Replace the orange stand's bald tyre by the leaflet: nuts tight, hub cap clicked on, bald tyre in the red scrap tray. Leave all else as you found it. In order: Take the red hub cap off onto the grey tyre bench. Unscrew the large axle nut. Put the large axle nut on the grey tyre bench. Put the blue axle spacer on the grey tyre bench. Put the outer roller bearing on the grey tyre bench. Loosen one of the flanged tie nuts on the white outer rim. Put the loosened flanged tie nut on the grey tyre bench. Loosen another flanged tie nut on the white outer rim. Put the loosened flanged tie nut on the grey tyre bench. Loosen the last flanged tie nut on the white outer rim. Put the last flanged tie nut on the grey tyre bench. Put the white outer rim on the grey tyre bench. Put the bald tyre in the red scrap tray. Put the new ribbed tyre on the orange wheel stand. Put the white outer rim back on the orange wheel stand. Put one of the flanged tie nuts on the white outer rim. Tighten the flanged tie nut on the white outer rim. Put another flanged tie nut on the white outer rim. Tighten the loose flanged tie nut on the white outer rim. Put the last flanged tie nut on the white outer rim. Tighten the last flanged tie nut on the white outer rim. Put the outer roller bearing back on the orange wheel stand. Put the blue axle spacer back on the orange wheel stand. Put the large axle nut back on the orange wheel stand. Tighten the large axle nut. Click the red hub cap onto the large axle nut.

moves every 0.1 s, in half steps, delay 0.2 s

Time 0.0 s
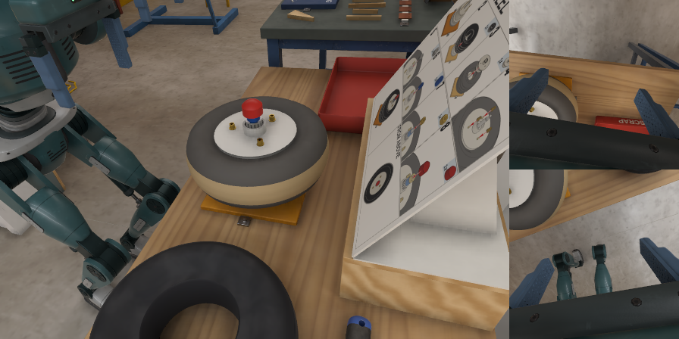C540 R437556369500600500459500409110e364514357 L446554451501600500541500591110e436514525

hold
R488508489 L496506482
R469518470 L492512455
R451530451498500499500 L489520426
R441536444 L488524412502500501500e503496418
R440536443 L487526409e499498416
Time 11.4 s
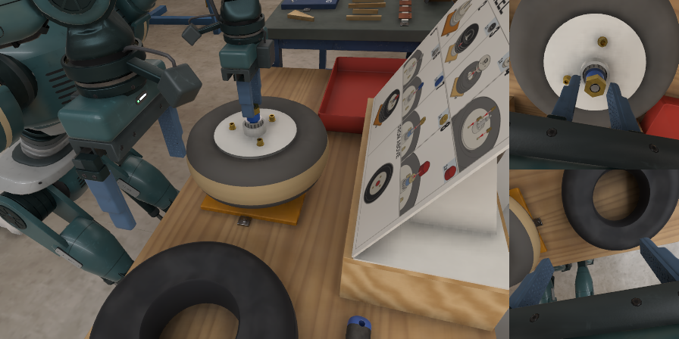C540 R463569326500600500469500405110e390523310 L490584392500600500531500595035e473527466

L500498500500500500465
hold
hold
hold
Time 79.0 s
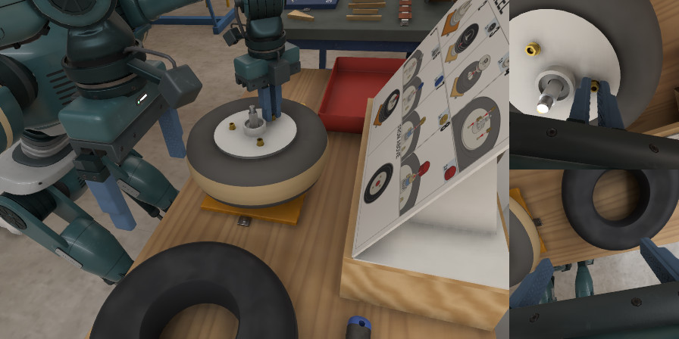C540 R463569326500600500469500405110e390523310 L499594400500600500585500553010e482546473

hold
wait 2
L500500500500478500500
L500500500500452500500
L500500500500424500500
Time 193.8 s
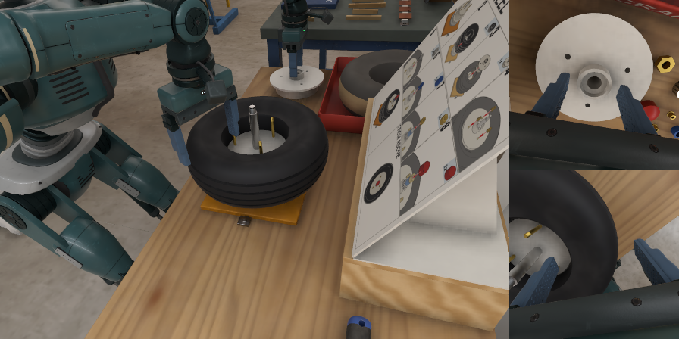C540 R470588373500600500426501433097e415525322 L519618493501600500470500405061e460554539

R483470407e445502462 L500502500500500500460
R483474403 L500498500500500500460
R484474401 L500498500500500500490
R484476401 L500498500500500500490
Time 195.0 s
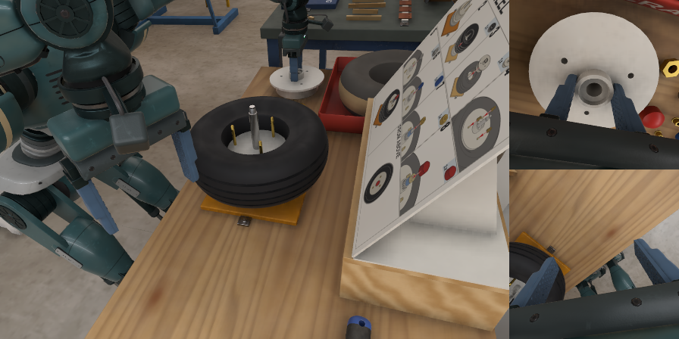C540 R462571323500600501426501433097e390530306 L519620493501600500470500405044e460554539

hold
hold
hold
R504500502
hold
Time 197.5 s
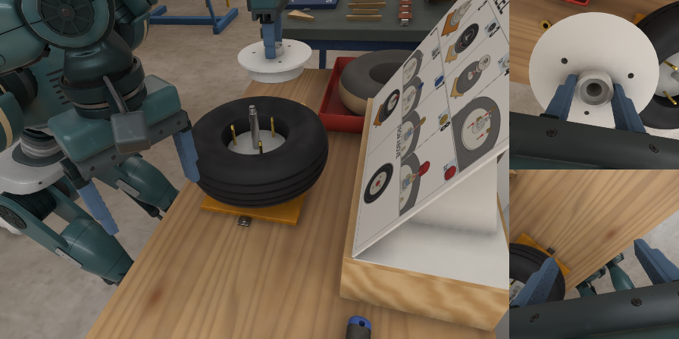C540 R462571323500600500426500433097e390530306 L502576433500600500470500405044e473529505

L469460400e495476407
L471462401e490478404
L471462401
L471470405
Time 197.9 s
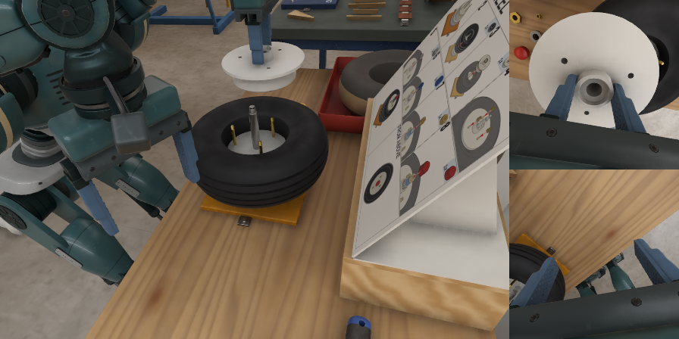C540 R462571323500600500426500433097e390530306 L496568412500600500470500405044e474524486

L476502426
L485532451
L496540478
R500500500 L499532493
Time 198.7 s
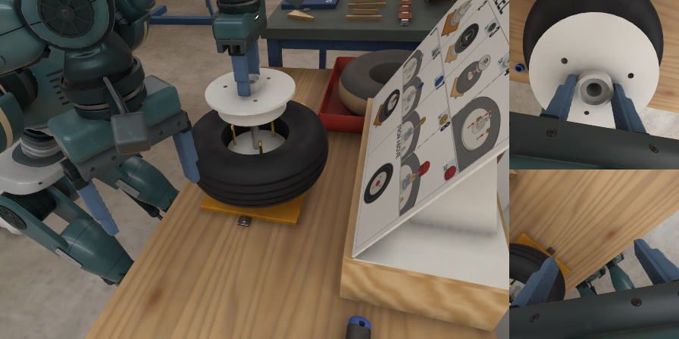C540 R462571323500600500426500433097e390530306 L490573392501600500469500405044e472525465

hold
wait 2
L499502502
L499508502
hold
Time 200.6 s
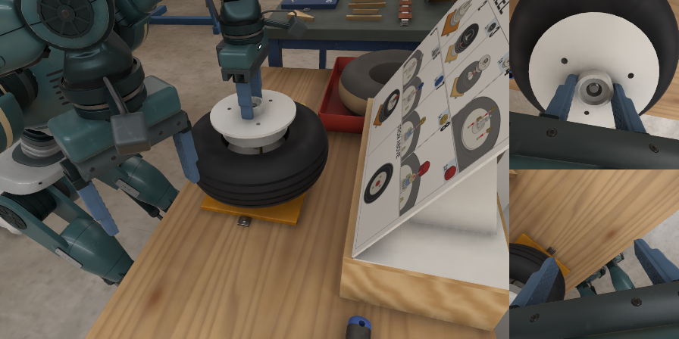C540 R462571323500600500426500433097e390530306 L490584393501600500469500405044e475530466

L500540500
L500536500
L499530502
L499522502
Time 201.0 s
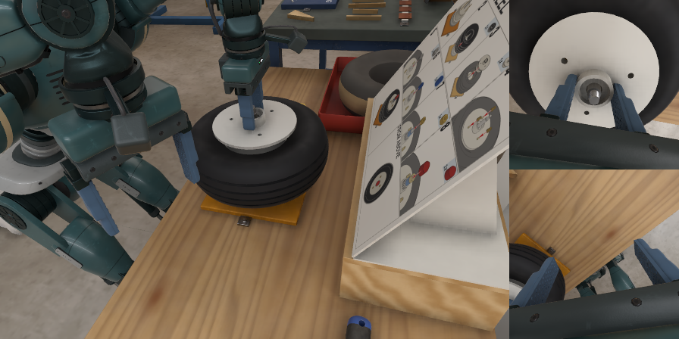C540 R462571323500600500426500433097e390530306 L490591392501600500470500405044e476532466

hold
hold
hold
L500500500500500500518
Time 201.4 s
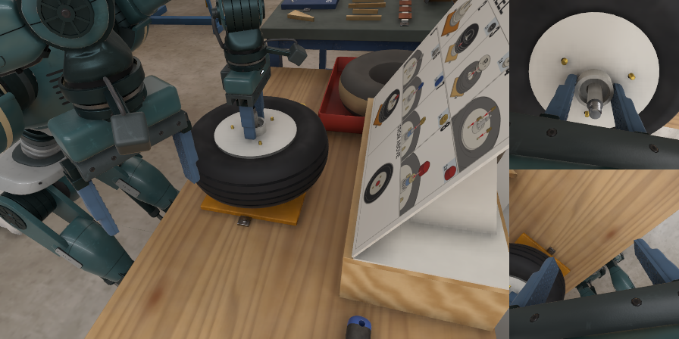C540 R462571323500600500426500433097e390530306 L490595393501600500469500405044e477534467

hold
hold
hold
hold
hold
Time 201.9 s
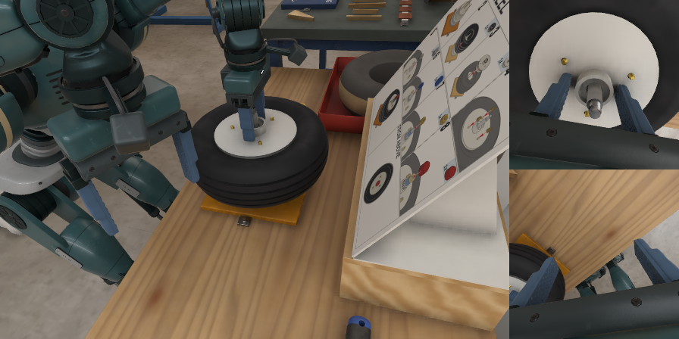C540 R462571323500600500426500433097e390530306 L490595393501600500470500405062e477534466

L500486500
L500460500500498500500
L500434500500496500500
L500420500500494500500
L499424515500492500500e484460509
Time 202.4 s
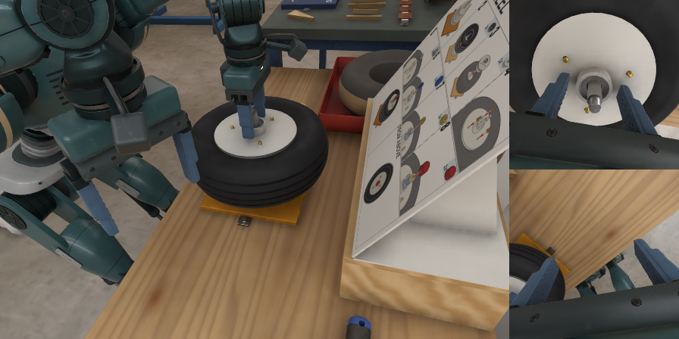C540 R462571323500600500426500433097e390530306 L490592393501600500470500405062e476533467

L495438543502490501500
L493468573502490501460
L492504593500492500500
L491530602500492500500
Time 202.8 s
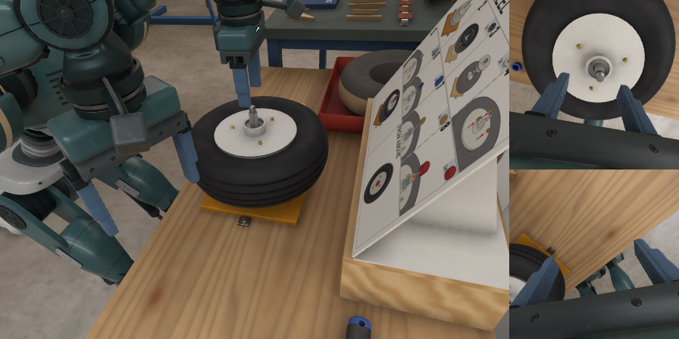C540 R462571323500600500426501433097e390530306 L490576396501600500475500403062e473525470

L490538604500490500500
L491536602500490500500
L491536602502490501500
L490536604502492501500
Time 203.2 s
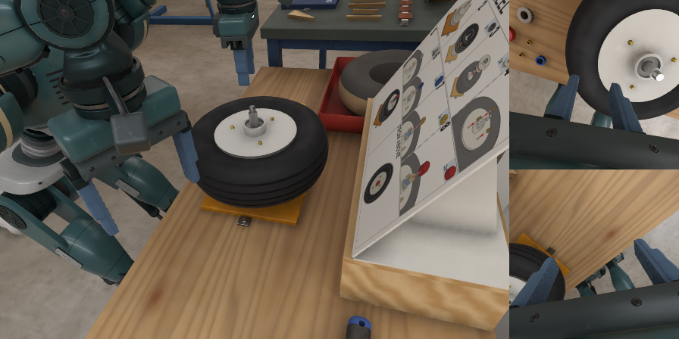C540 R462571323500600500426501433097e390530306 L488580417501600499482500402034e474526491

L490536604502492501500e475522598
L490536604500490500500
L490538601500490500500
L491548595502492501500
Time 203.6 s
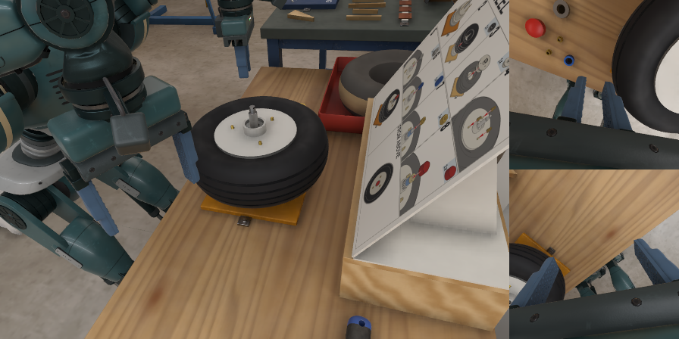C540 R462571323500600500426501433097e390530306 L486589441501600500489500401022e469532517

L493564582502492501500
L494580562502490501500
L496590538500490500500e488540532
L500586518500494500500e500526509
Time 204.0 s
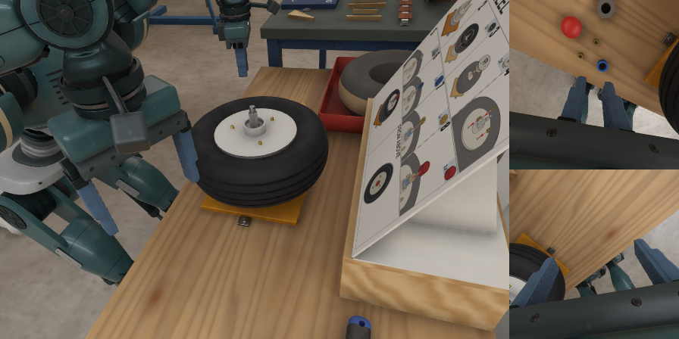C540 R462571323500600500426501433097e390530306 L484600460501600500496500400022e462542533

L499576506500496500500
L500552500500496500500
L500524500
hold
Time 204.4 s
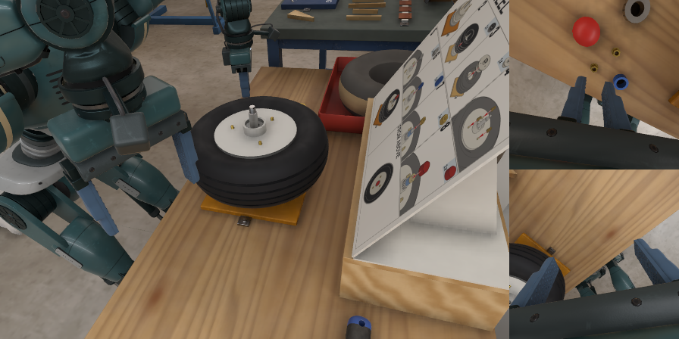C540 R462572323500600500426500433097e390530306 L483616463501600500500500400022e463546534

L500500500
hold
L501512498500502500496
L501534498
L500550500500502500500
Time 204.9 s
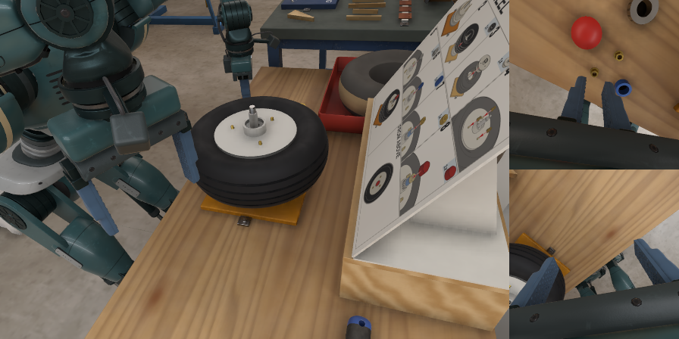C540 R462571323500600500426500433097e390530306 L483619463501600500501500400022e463547534

L500548500500502500500
L500534500
L500516500
hold
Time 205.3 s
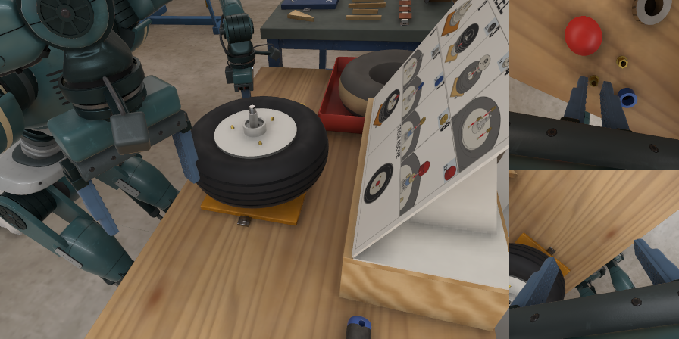C540 R462571323500600500426500433097e390530306 L483628463501600500500500400018e465550532

hold
L500500500500500500482
hold
hold
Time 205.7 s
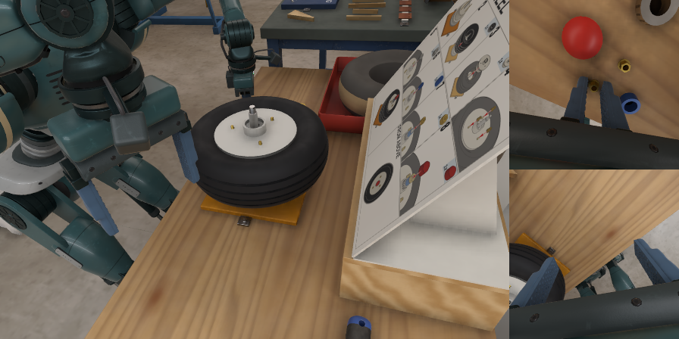C540 R462571323500600500426500433097e390530306 L484630463501600500499500400012e465551532

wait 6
L500502500
hold
hold
L500464500500492500500
L500426500500484500500
L500398500500476500500e481460510
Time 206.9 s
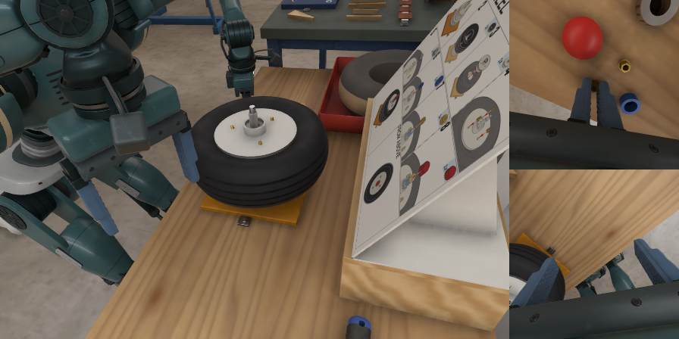C540 R462571323500600500426500433097e390530306 L484630463501600500499500400009e465551532

L500390496502470501500
L502390479502466501500
L505398457500464500500
L508418430499464502500
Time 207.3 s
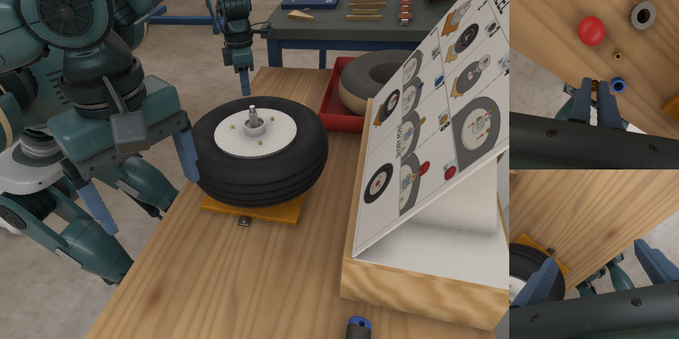C540 R462571323500600500426500433097e390530306 L483611463501600500515500401009e462544534

L510440408499466502500
L511456393500466500500e537446400
L511464390500466500500e531452394
L512466388500466500500e524460395
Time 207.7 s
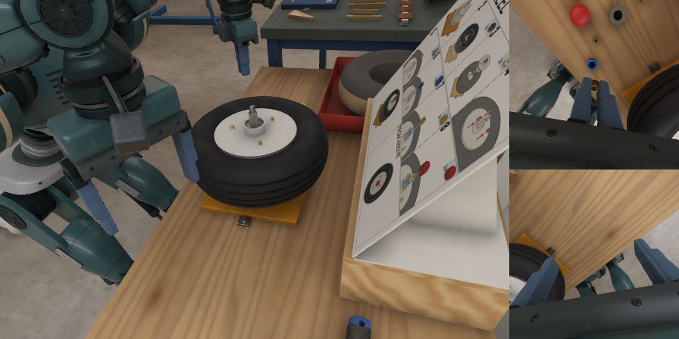C540 R462571323500600500426500433097e390530306 L485593450500600500540500408009e467534522

L513468389498466499500e517468391
L513468389498464499500
L513466389498464499500
L512466388500466500500
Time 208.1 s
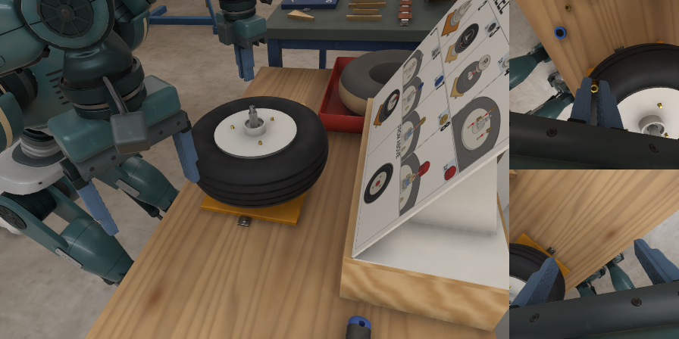C540 R462571323500600500426500433097e390530306 L487586426500600500561500421009e473525500

L512466388500466500500
L511468390499466497500
L513472394499466497500
L512500405498466499500
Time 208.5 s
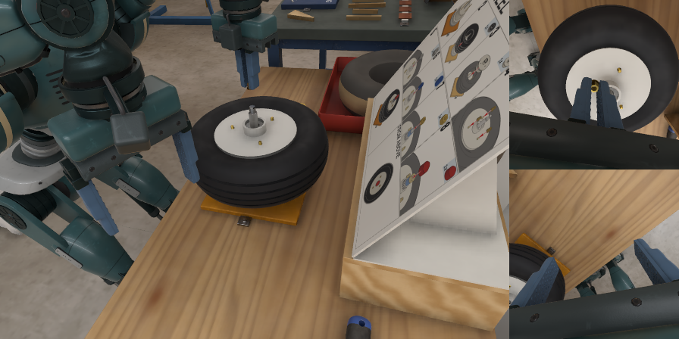C540 R462571323500600500426500433097e390530306 L490578403500600500579500439009e472522476

L509534423498466499500
L506560458498470499500
L503570486498476499500
L503564499500484500500
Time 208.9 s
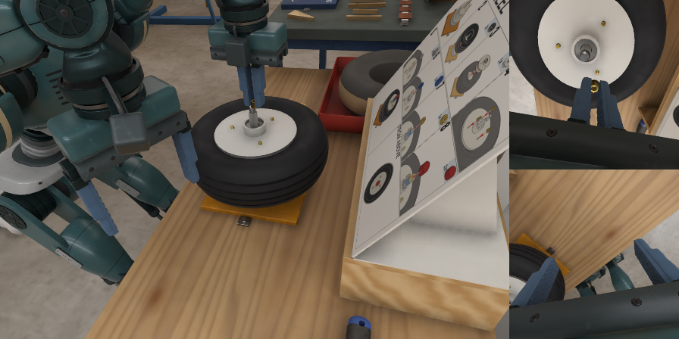C540 R462571323500600500426500433097e390530306 L492578383500600500592500461009e468525454

L502548501500490500500
L500528500
hold
hold
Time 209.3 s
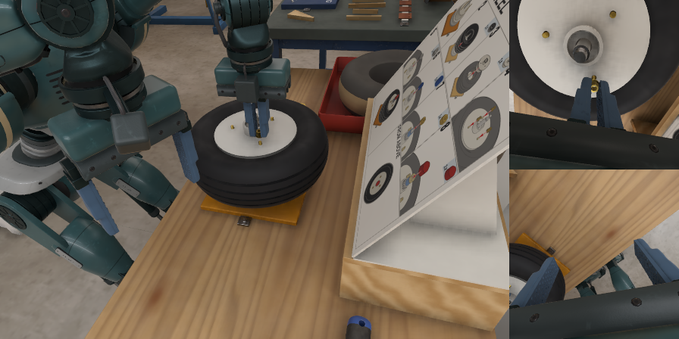C540 R462571323500600500426500433097e390530306 L492591381500600500596500473009e470530453

hold
L500502500
L502504501
L502508501
L500510500
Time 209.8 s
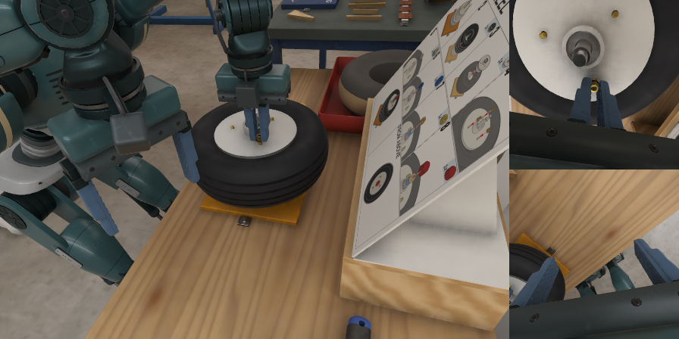C540 R462571323500600500426500433097e390530306 L492592381500600500596500473009e471530453

L499508502
L500504500
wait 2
L500504500500546500500
L500504500500592500500
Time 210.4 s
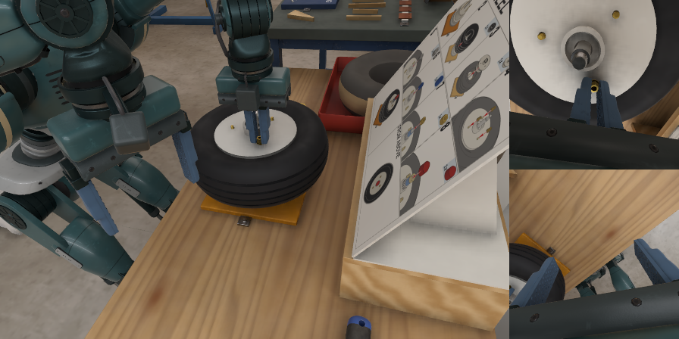C540 R462571323500600500426500433097e390530306 L492594381501600500596499473009e471531453

L500504500500614500500
L500504500500616500500
L500504500500618500500
L500504500500618500500
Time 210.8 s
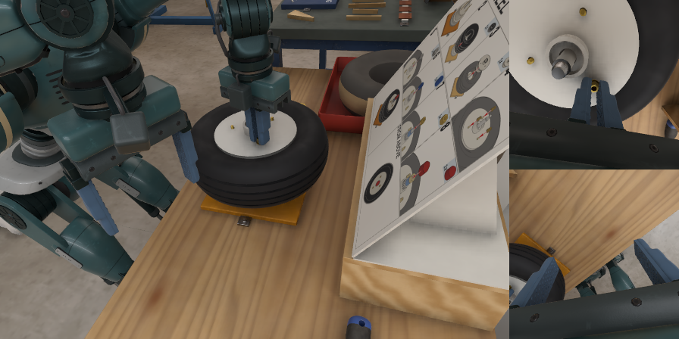C540 R462571323500600500426500433097e390530306 L492594381501600500564499423009e473534454

L500504500500618500500
L500504500500618500500e504510505
L500504500500618500500
L500504500500618500500
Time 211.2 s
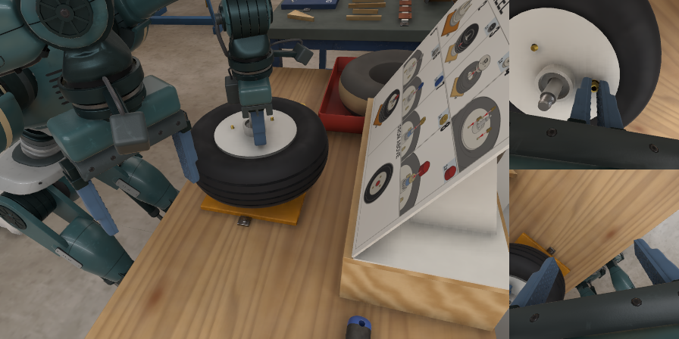C540 R462571323500600500426500433097e390530306 L493594381500600500496500400009e474537454

L500504500500618500500
L500504500500618500500
L500504500500618500500
L500504500500618500500
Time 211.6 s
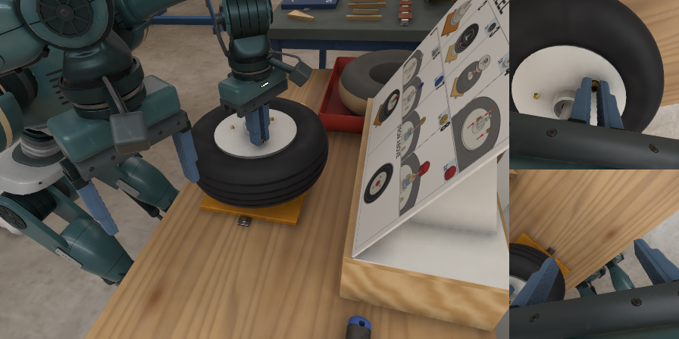C540 R462571323500600500426500433097e390530306 L493594381500600500423500436009e475539454

L500504500500618500500
L500504500500618500500
L500504500500618500500
L500504500500618500500
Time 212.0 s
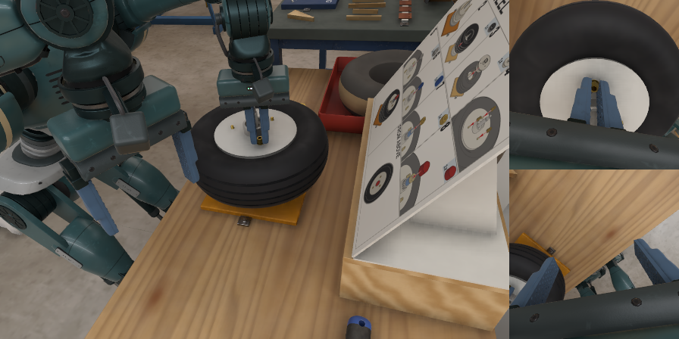C540 R462571323500600500426500433097e390530306 L492594381500600500403500525009e476543454

L500504500500618500500
L500504500500618500500e501504503
L500504500500618500500
L500504500500618500500
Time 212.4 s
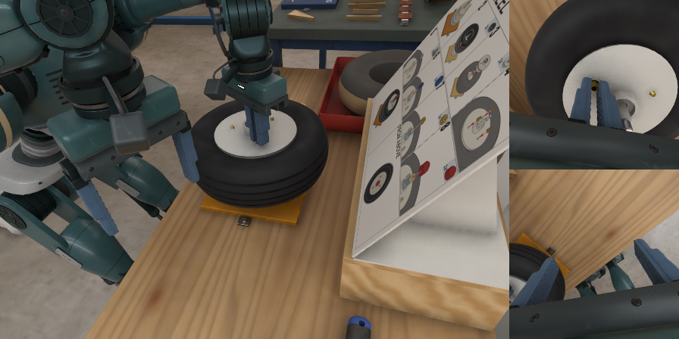C540 R462571323500600500426500433097e390530306 L492594381500600500454500589009e476544454

L500504500500618500500
L500504500500610500510
L500504500500572500509
L500504500500524500500
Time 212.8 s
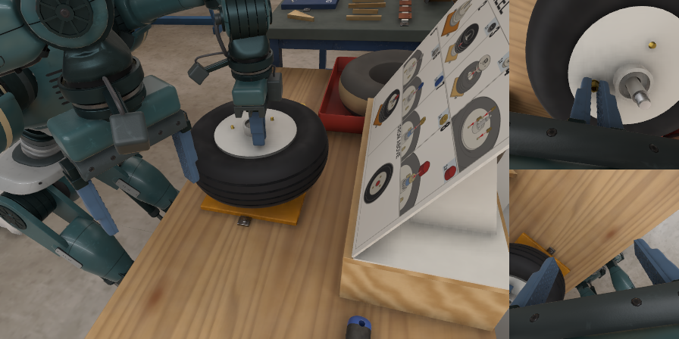C540 R462571323500600500426500433097e390530306 L492594381501600500534500594009e477546454

L500500500500482500500
L500500500500452500500
L500498500500422500500
L500498500500398500500
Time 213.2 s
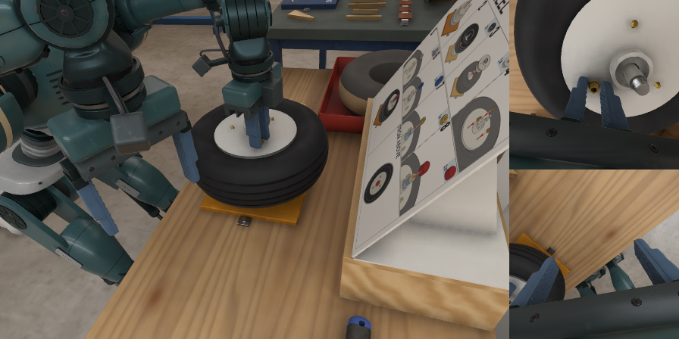C540 R462571323500600500426500433097e390530306 L492595381501600500548500588018e477547454

L500498500500386500500
L500500500500384500500
L500500500500384500500
L500500500500384500500
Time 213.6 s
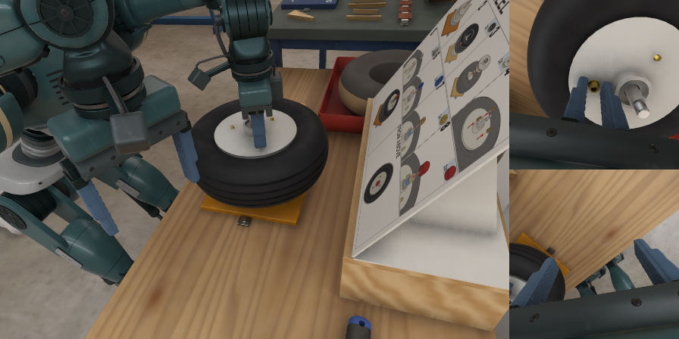C540 R462571323500600500426500433097e390530306 L493594381500600500473500596018e477545454

L500500500500384500500e496484503
L500500500500384500500
L500500500500382500500
L500500500500382500500
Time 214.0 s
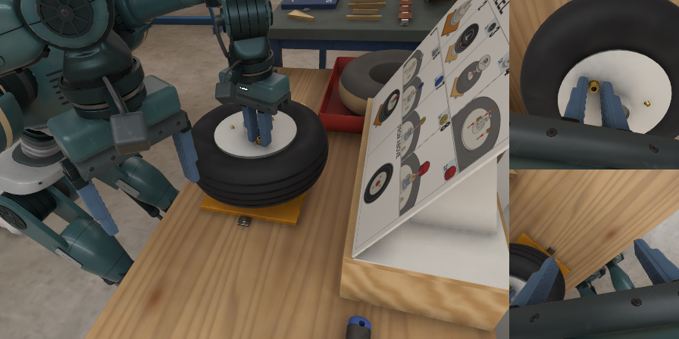C540 R462571323500600500426500433097e390530306 L493594381500600500416500554018e476543454

L502498501500384500500
L500498500500384500500
L500500500500384500500
L500500500500384500500
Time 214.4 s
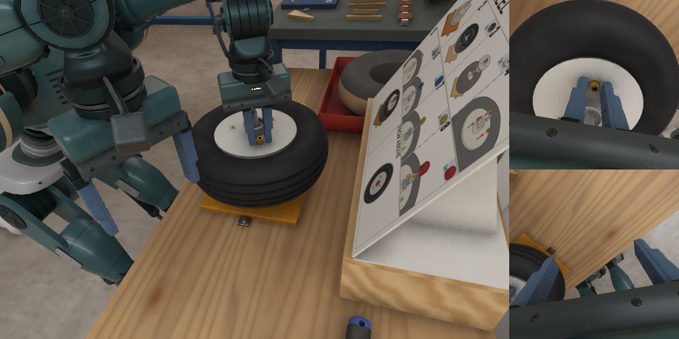C540 R462571323500600500426500433097e390530306 L493594381500600500404500474018e475541454

L500500500500384500500
L500500500500384500500
L500500500500384500500e490478497
L500500500500384500500
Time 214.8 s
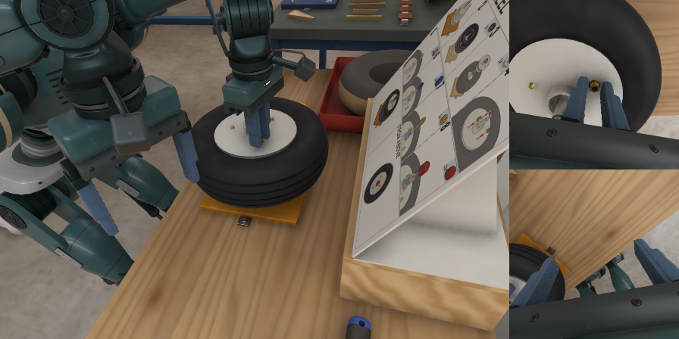C540 R462571323500600500426500433097e390530306 L493594381500600500455500411018e475539454

L500498500500384500500
L500500500500384500500
L500500500502384501500
L500500500500384500500
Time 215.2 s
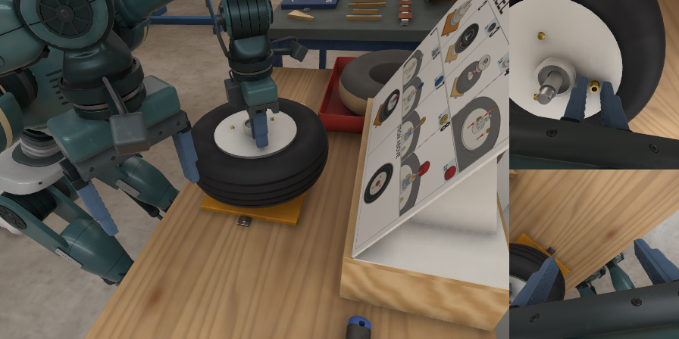C540 R462571323500600500426500433097e390530306 L493594381500600499536499407018e473535454

L500498500500382500500
L500500500500390500482
L500500500500430500500
L500500500500472500500
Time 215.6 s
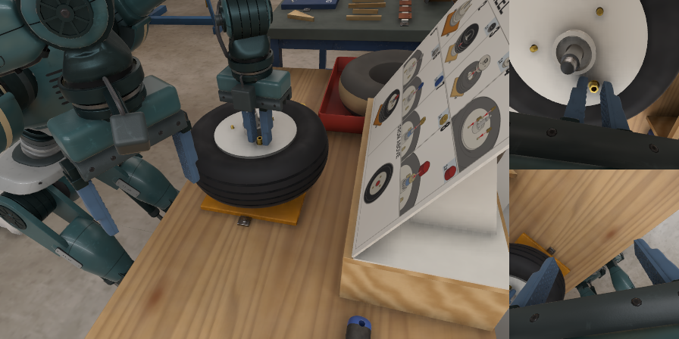C540 R462571323500600500426500433097e390530306 L492594381501600500593499464018e471531453

hold
hold
hold
hold
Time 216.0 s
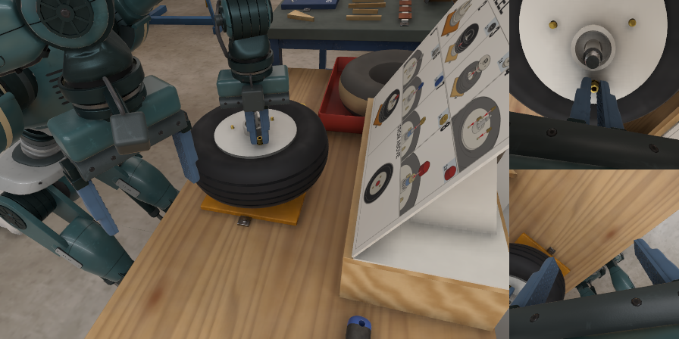C540 R462571323500600500426500433097e390530306 L492594381501600500600499496009e470530453

hold
L500500500500522500500
L500500500500548500500
L500500500500578500500
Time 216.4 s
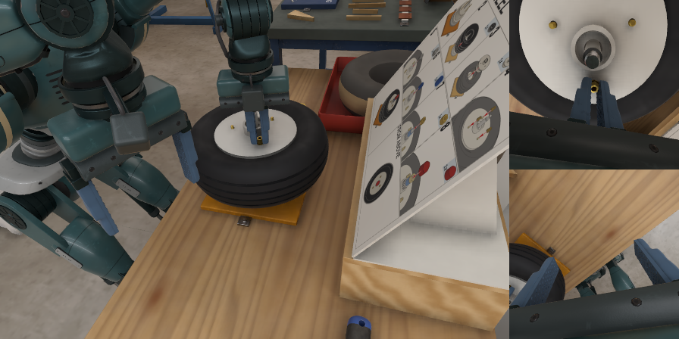C540 R462571323500600500426500433097e390530306 L492594381501600500600499495009e470530453

L500500500500602500500
L500500500500612500500
L500500500500616500500
L500500500500616500500
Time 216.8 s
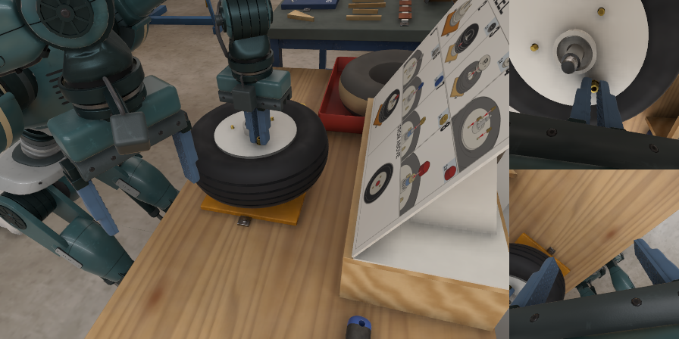C540 R462571323500600500426500433097e390530306 L492594381501600500579499438009e472533454

L500500500500614500500
L500500500500614500500
L500500500500616500500
L500500500500616500500
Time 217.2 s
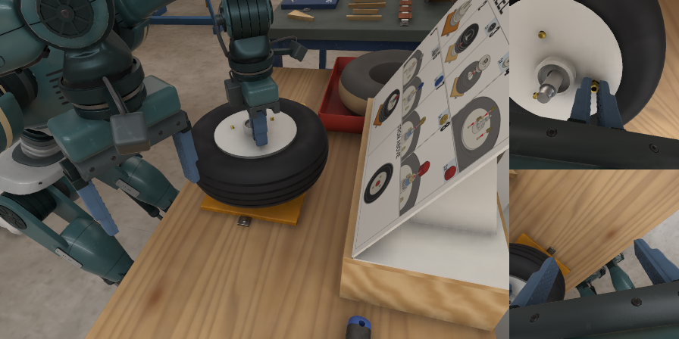C540 R462571323500600500426500433097e390530306 L493594381500600500508500400009e474537454

L500500500500616500500
L500500500500614500500
L500500500500614500500e502506501
L500500500500616500500
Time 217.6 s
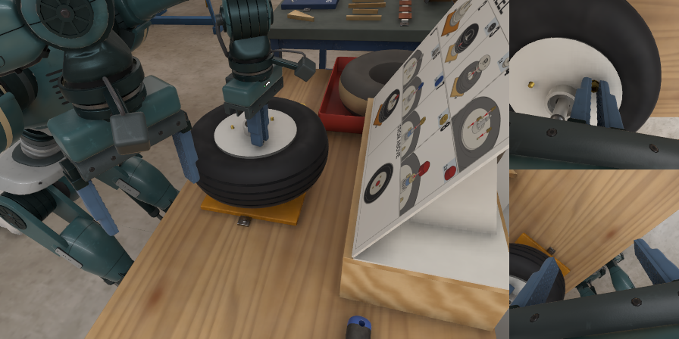C540 R462571323500600500426500433097e390530306 L493594381500600500439500420009e475540454

L500500500500616500500
L500500500500614500500
L499500502500614500500
L500500500500616500500
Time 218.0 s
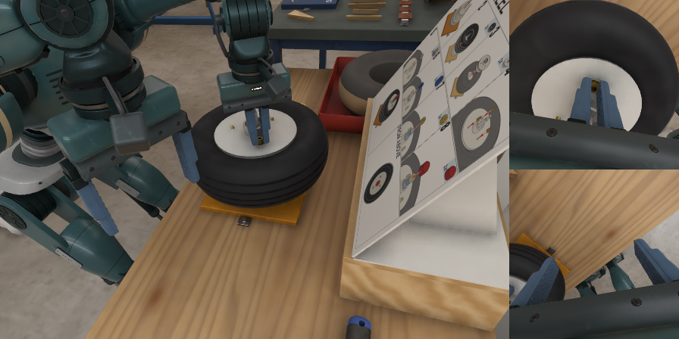C540 R462571323500600500426500433097e390530306 L493594381500600500400500501009e476542454

L500500500500616500500
L502500501500616500500
L502500501500616500500
L502500501500614500500
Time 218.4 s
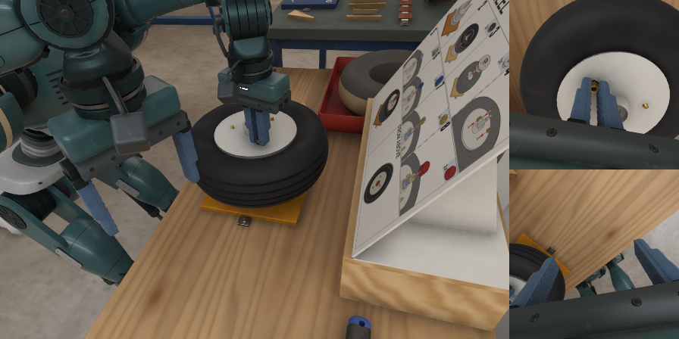C540 R462571323500600500426500433097e390530306 L492594381501600500425500567009e476544454

L502500501500614500500
L502500501500616500500
L500500500500608500510
L500500500500568500509
